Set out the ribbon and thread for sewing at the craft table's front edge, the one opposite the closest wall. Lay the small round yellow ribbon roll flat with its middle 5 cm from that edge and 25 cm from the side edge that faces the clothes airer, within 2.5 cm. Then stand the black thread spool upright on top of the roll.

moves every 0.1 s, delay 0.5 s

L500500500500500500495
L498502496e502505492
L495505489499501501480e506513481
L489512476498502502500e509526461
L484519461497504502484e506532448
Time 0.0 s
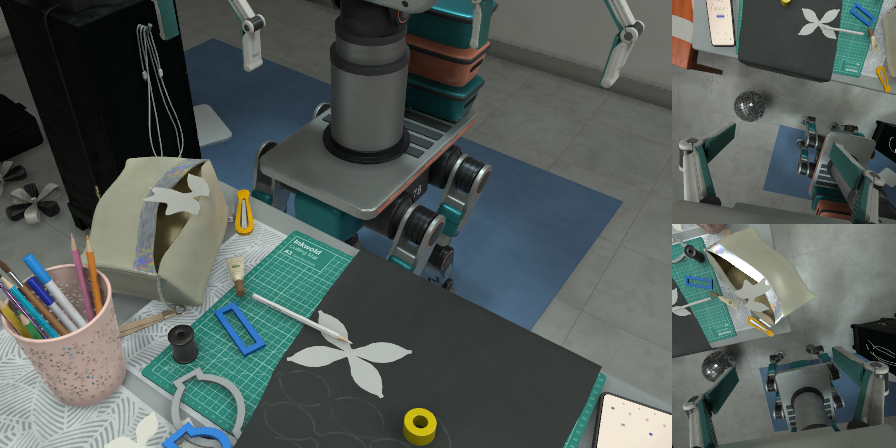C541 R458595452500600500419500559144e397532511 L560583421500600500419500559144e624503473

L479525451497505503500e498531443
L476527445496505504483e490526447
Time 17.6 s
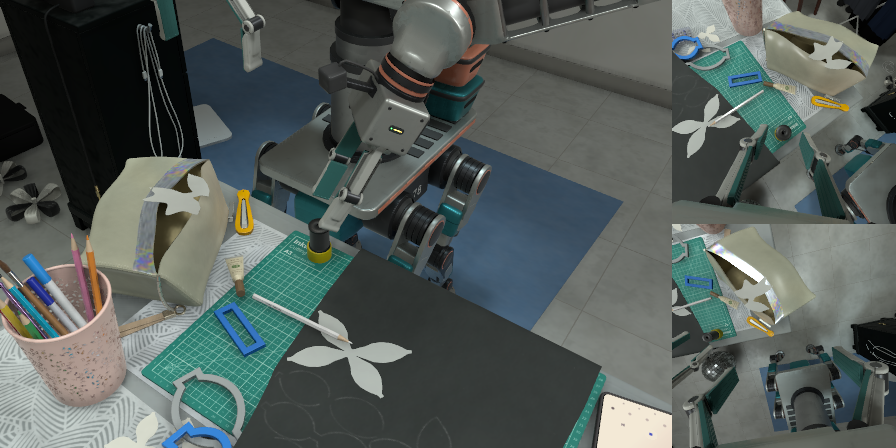C541 R458595452500600500419500559144e397532511 L500624411455589493484500599055e609542418

hold
L500500500
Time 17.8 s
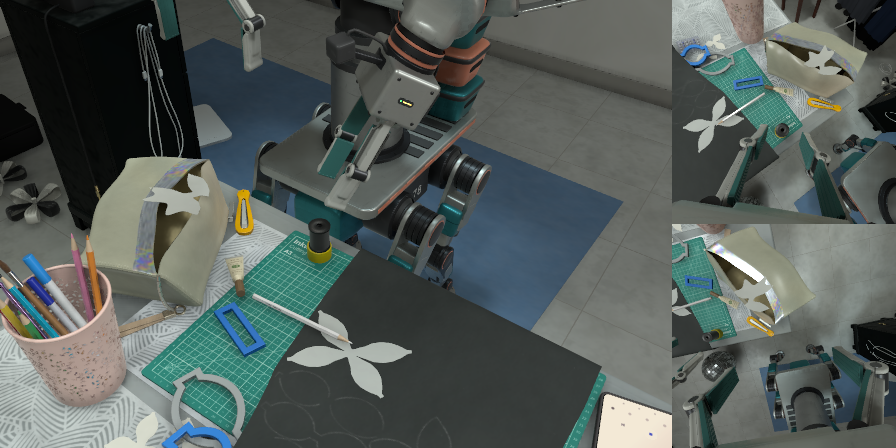C541 R458595452500600500419500559144e397532511 L501616412455589493484500599055e613541421

hold
hold
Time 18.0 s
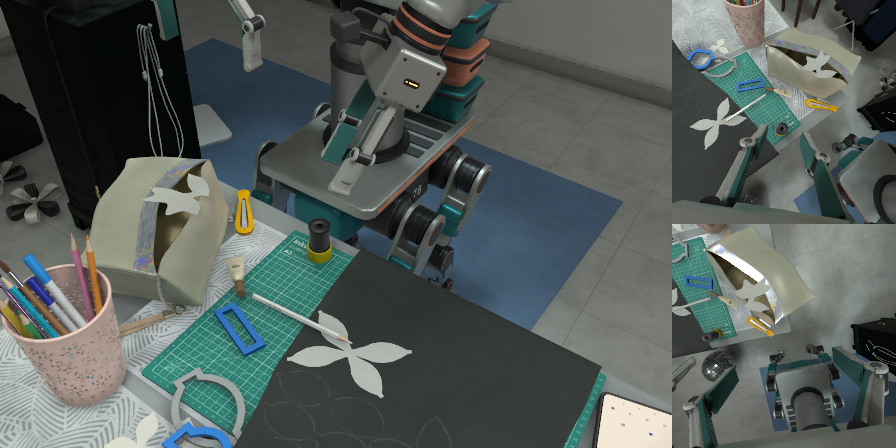C541 R458595452500600500419500559144e397532511 L502612412455589493484500599055e615540423

hold
hold
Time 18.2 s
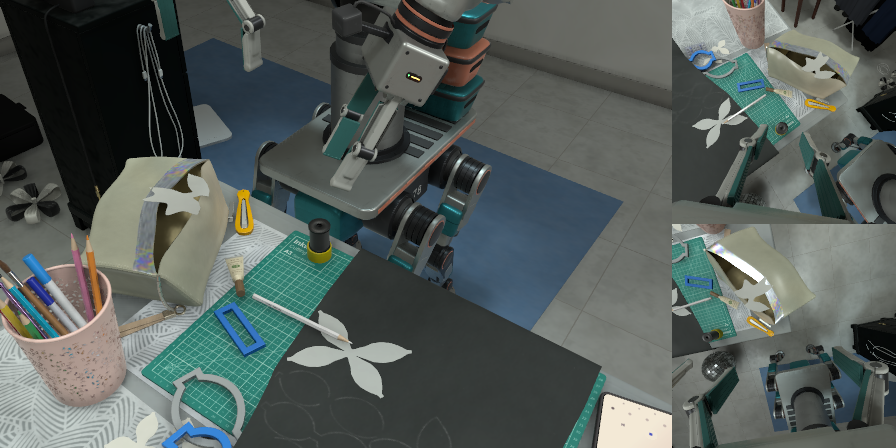C541 R458595452500600500419500559144e397532511 L503611412455589493484500599055e615540423

hold
hold
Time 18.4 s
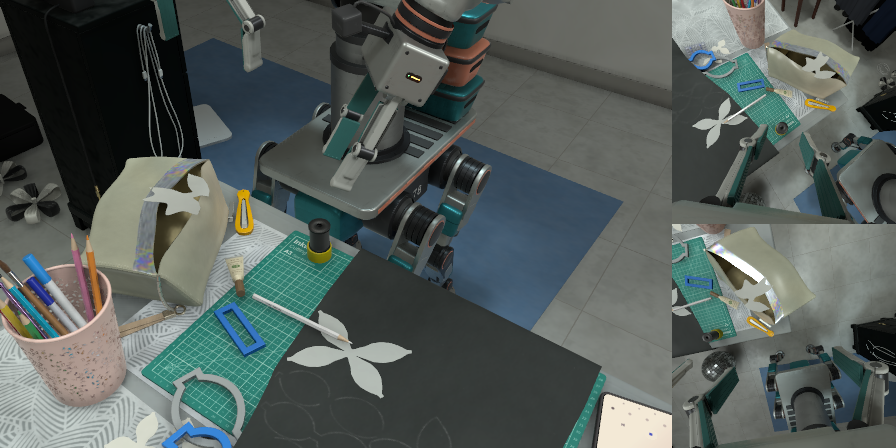C541 R458595452500600500419500559144e397532511 L503611412455589493484500599055e615540423

hold
hold
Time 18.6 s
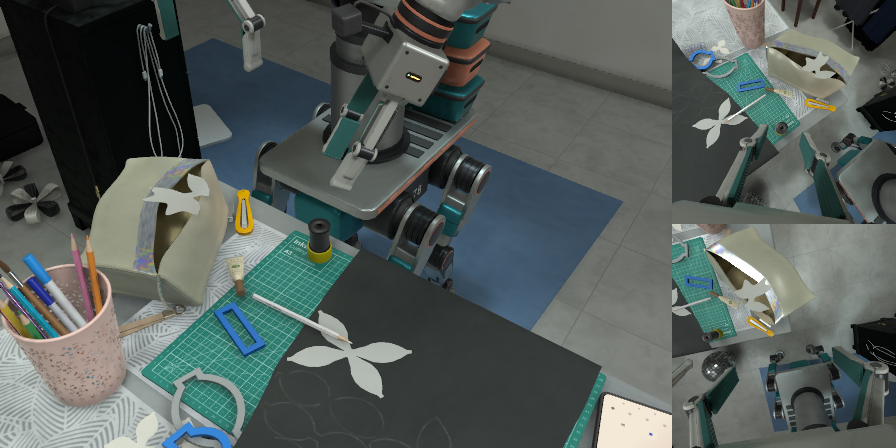C541 R458595452500600500419500559144e397532511 L503611412455589493484500599055e615540423

hold
hold
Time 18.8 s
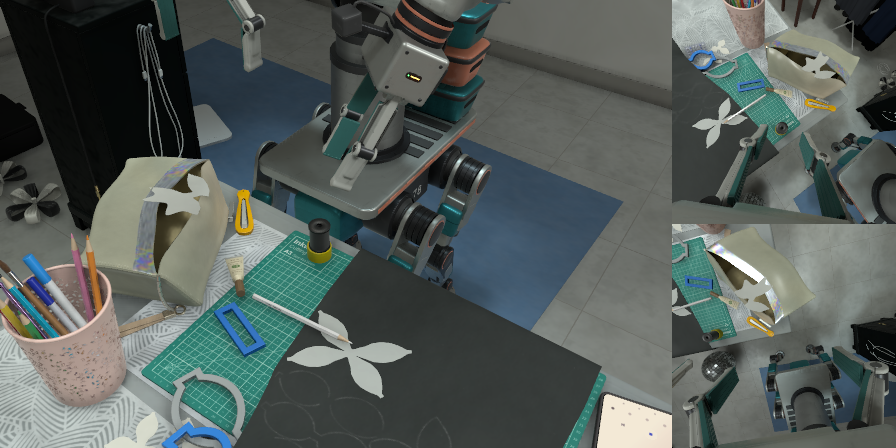C541 R458595452500600500419500559144e397532511 L503611412455589493484500599055e615540423

hold
hold
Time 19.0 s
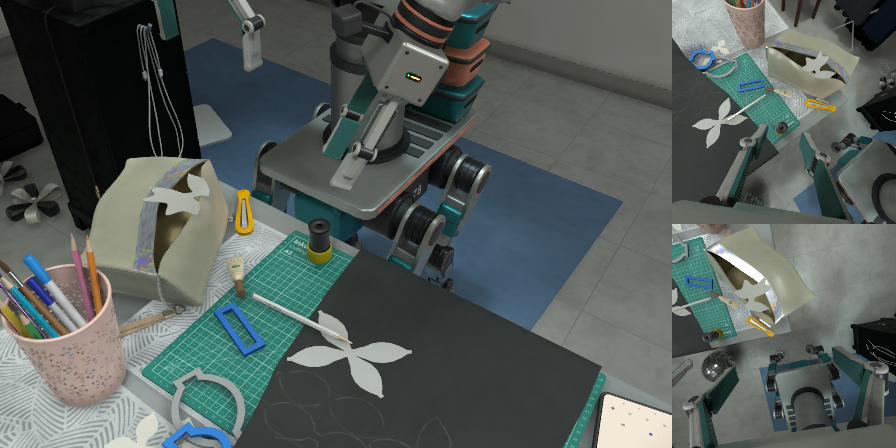C541 R458595452500600500419500559144e397532511 L503611412455589493484500599055e615540423

done
